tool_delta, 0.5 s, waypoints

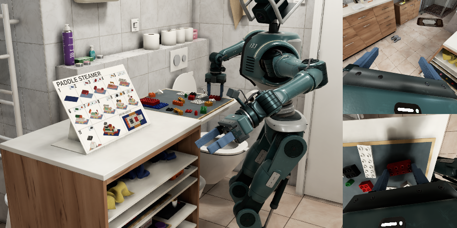R 249 591 2245, 0 100 1, 93 0 -37, 61. L 92 408 1012, -83 47 -30, -19 25 95, 110. Base. Camera 1506, 0 30 95, 100 0 0

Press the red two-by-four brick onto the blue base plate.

R500500496500500500486 L500500500 B500500500
